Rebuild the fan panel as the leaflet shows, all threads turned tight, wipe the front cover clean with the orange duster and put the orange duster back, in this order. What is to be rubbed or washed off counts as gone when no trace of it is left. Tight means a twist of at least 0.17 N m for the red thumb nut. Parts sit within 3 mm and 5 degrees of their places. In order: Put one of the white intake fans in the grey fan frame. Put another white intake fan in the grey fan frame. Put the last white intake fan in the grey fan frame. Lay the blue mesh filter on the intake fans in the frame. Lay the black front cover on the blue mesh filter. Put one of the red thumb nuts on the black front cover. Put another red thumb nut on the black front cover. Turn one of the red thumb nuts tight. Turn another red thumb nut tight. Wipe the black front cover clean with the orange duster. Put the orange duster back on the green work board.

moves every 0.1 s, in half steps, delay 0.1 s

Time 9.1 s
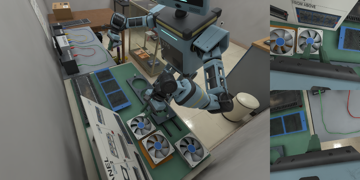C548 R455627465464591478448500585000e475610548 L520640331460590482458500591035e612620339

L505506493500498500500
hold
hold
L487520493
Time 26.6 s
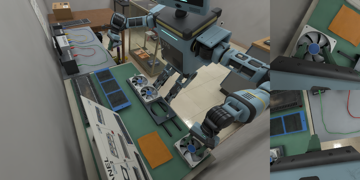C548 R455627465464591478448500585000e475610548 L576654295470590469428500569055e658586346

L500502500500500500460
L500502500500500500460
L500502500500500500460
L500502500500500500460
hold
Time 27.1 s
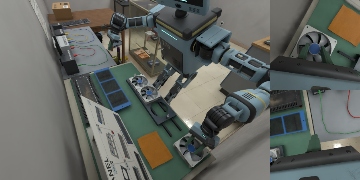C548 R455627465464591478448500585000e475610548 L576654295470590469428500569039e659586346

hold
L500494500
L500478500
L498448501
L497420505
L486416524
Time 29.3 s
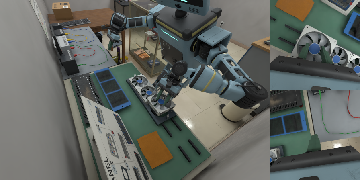C548 R455627465464591478448500585000e475610548 L544640353470590470431501572040e629597335

L504516499
L507532499
L504536499
L502534499
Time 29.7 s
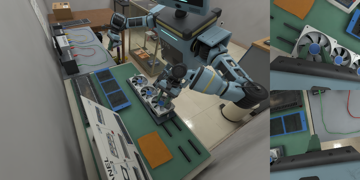C548 R455627465464591478448500585000e475610548 L545645353470590470431501572040e630598335

L502528499
L501524502
L501524502
L500522500
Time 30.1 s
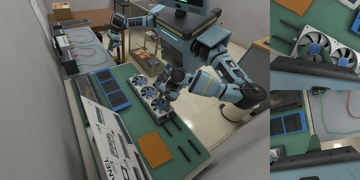C548 R455627465464591478448500585000e475610548 L545651353470590470431501572040e631599336

L500512500
L503506500499500498500
hold
hold
L501506502500500497515
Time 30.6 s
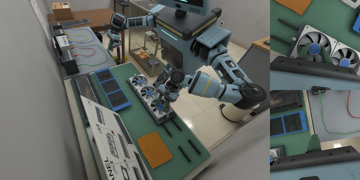C548 R455627465464591478448500585000e475610548 L545652353469590470431500572040e631600336

hold
hold
hold
R495504497 L498492501
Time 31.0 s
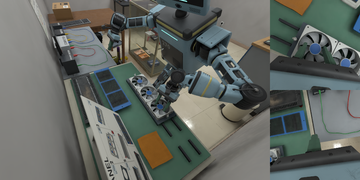C548 R456627465464591478448500585000e475610548 L546652353470590469430501572053e631600336

R490510490 L497466503
R482516481 L479444499500504500500
R474524475500502503500 L451440496498510501500
R468530470 L424456492498514501500e432498493
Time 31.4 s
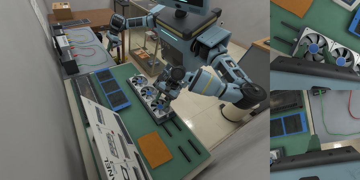C548 R453630462464591478448500586000e475612545 L542644353469590470432501574055e626599335

R467532465498502501500 L403480491498516501500e418506494
R467534465498502501500 L393496492500518503500e415512500
R468538467497502503500 L393502492500520503500
R470536470498502504500 L397508491500518503500
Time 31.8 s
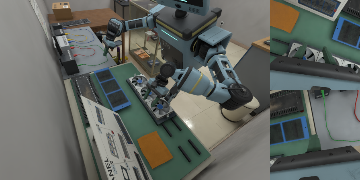C548 R446637456463590478449500586000e474614540 L524640351465590474441500581055e612600334

R475542476500502503500 L398522492498514501500
R483538483 L411532492498510501500
R491532492 L432538493
R497520497 L459532494500502503500
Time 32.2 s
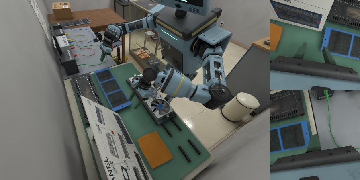C548 R440646450461589478451500587000e475618536 L500645349462590478451500587055e592605338

R499508498 L483516498
hold
hold
L502502499
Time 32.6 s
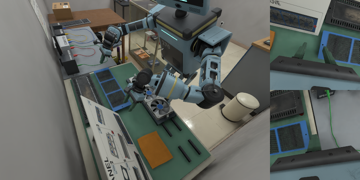C548 R440648450461589478451500587000e475618535 L496648349460589478451500587055e591606339

hold
hold
hold
hold
R497512490 L491522492500500500460
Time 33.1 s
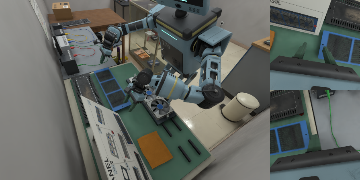C548 R440648450461589478451500587000e475618536 L497648349460589478451500587055e591606339

R495524478 L483542485499500498460
R494534474 L481546490499500498460
R492534478 L485534497498500501468
R496532485 L489520509
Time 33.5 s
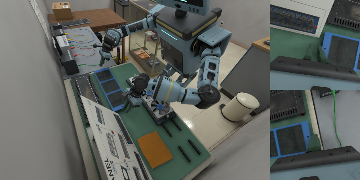C548 R439653445461589478451500587000e476620532 L493656347461589477451500587011e589609340

R497524490 L490506519
R501512489 L489500522
R507504487 L490500519e485494504
L492500512
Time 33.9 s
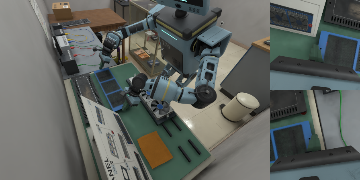C548 R438657443461589478451500587000e477622529 L491657350461589477451501587000e586611342

hold
hold
hold
R506472492 L496474511
R512446490 L502446509
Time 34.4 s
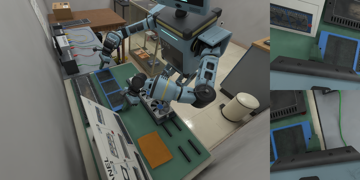C548 R438657443460589479451499587000e477622529 L491657350461589476450502587000e585610342

R536434484 L525434503504502502500
R564442477 L553444495
R587458470 L574460489
R600476468 L590478486
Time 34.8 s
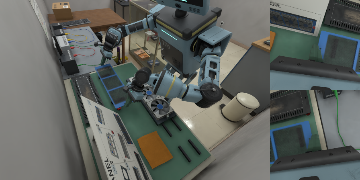C548 R445646441460589479451499587000e475618527 L497646349461589476450502587000e591605339

R604488467e499496470 L594492488
R606492468e496484467 L594494485
R607496470496498498500e494472464 L594496485
R608498468e492458455 L597500486
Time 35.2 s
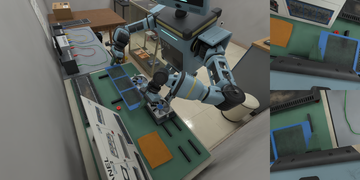C548 R465642436460589479451498587000e475617520 L518643344461589476450502587000e612602335

R608498468e493448447 L597500486
R606496468e496442438 L595500487
R603500471e503440433 L591502488
R597504473e510444433 L585506490
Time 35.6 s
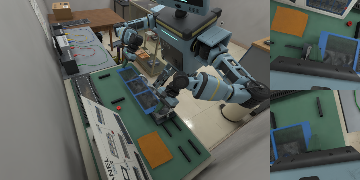C548 R490642430460589479452499587000e473603506 L542643338461589475450502587000e642593338

R579510477e514470442 L569512493
R562514481e516498453 L552518497
R535510487 L527512504
hold
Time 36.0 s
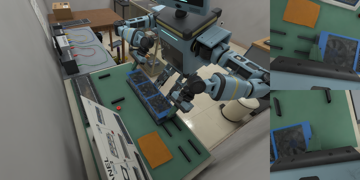C548 R504645427460589479451499587000e476600497 L557646334461589475450502587000e654588343

R506500495 L496500511
hold
hold
R506504492497500500500 L496506508
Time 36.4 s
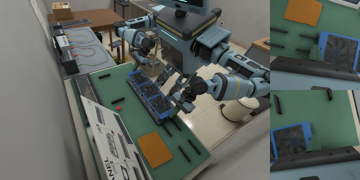C548 R505645427460589479451499587000e476600497 L557646334461589476450502587000e654588343

R509508492 L495512507504504502500
R508512494 L495516507
R505516493 L495518509
R505518493 L495520509
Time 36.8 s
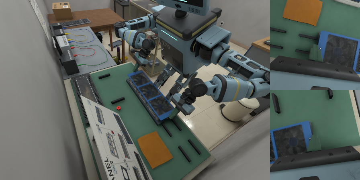C548 R505648427460589479452498588000e476601496 L557648334461589476451502587000e654588343

R505520493 L495522509
R505512493 L496514511
R505502493
hold
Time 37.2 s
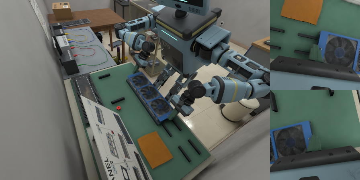C548 R505651427460589479452498588000e477603496 L557651334461589476451502587000e654588343

hold
R500498503 L502502496
R493494511 L504494486
R486480511 L487466484
R478464505 L459444497500500503500
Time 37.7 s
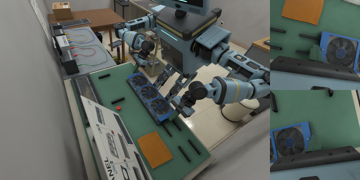C548 R504649428460589478451500587000e475602499 L556648332460589478452500587000e654588343

R460462492498498501500 L430460516498502504500
R439468482498498504500 L409484528498502504500
R427480477497496505500 L398494534497502505500e399538468
R421492476495496507500 L398496536495502507500
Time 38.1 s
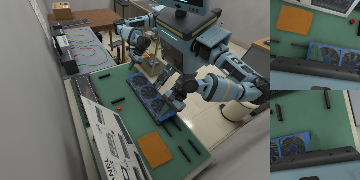C548 R492642425458588476450500586000e473598504 L538642337457587477453500588000e637595337

R421496479495496507500e491488528 L399496538495502507500
R421496479495496507500 L399498538498502507500
R420496478495496507500 L398496536498502507500
R421500479495496507500 L400498535497504505500
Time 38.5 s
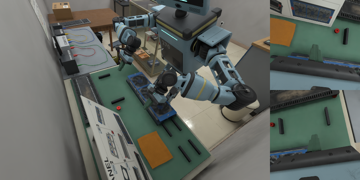C548 R474641420455585472447500585000e472596508 L516642345453585476454500589000e614602335

R423498478495494507500 L401498537495504507500
R423496478495494507500 L401496537496502508500
R421496479495496507500 L399496538496502508500e405508523
R423498478495496507500 L401498537497502505500
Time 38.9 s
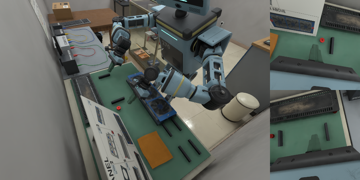C548 R459641416453582468444500583000e472596510 L496641352448582475456500590000e597606337

R423498478495496507500e501496494 L401496534497502505500
R423498475495496507500e502496490 L400498535496504508500
R423500472495496507500e505504483 L398498534496504508500
R426508473497496505500e507506474 L401500527498502507500
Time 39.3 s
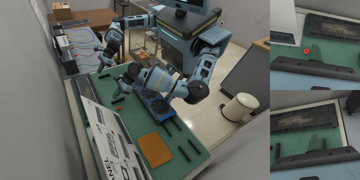C548 R442640411450579464442500581000e472596508 L474641360444579474458500591000e577607345

R429514470498498504500 L400508510497502505500
R435514468 L403514491
R449516472498500501500 L421520479
R464512478 L443516474500500503500
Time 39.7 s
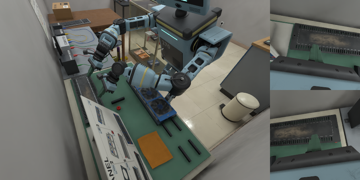C548 R425643404448577462441500581000e475598499 L450644361442577474459500591000e557606360

R483508488 L469508481
hold
hold
hold
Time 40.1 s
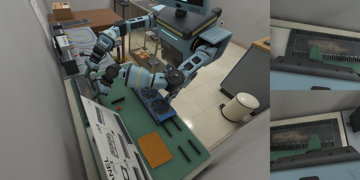C548 R423644402448577462441500581000e476598496 L446644358442577474459500591000e554606363

R492518491 L494520492
R485534484 L484536487
R483540483 L483542488
R483536485 L484534490498502501500
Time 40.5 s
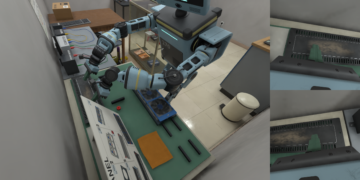C548 R420649400448577462441500581000e478600493 L444650357442577474458500591000e553608364

R488532492 L489530493
R493524498 L494524499500500500500
R497514513 L499514514
R500506528 L500508528
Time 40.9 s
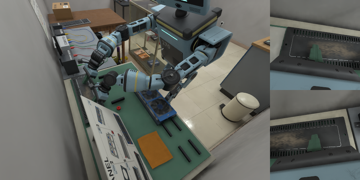C548 R418655399448576461441500581000e480604489 L442655356441576473459500591000e551610368

R500506538 L500508538
R500506541 L501508543
R500506541 L501508543
R500506541 L501508543
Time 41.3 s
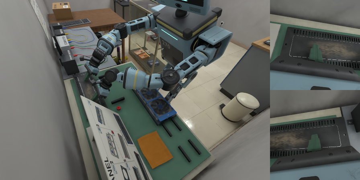C548 R419655407448576461441500581000e476604500 L442655364441576473459500591000e551611369

R502506540 L502508540
R501502536 L501504536
R497484525 L504484517
R491462520 L509464492
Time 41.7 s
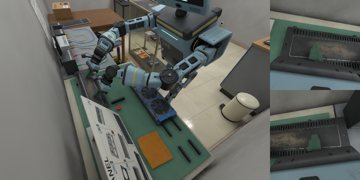C548 R419655414448576462441500581000e474604507 L443655371441576473459500591000e550612370

R479460543500504500500 L527462457500496500500
R468480575500510500500e486482558 L548480432501492502500
R461492591498512501500 L556494420501490502500
R461496588498510501500 L555498422498492501500
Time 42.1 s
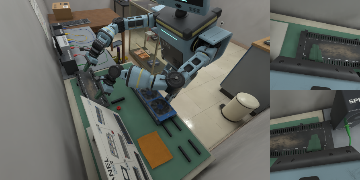C548 R413648426446576464445500583000e471600516 L450649360442576471455500589000e555610362

R467500576500508500500 L547498434498494501500
R477500557500508500500 L536500450500494500500e536494468
R487500531 L520500471
L505500491
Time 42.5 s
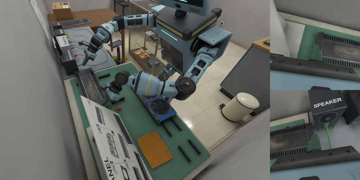C548 R407648441443576467450500587000e470600529 L460648347443575468451500587000e566610353

hold
hold
R500500500
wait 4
R493518495501500502500 L493514498
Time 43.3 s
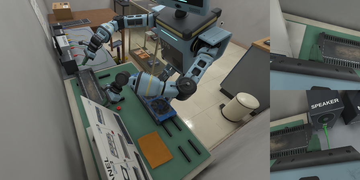C548 R407648441443576467450500587000e470600529 L460648347443576468451500587000e566609352

R490534490 L486530496
R488542489 L486538496
R491534492 L487532497
R500522490 L491522505
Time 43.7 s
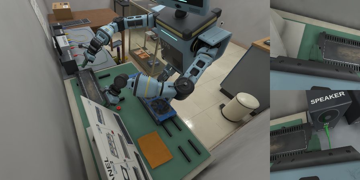C548 R404655440443576468450500587000e471604525 L457654346443576468451500587000e564612355

R504508489 L493508511
R506504488 L494504512
L494504512501502502500
hold
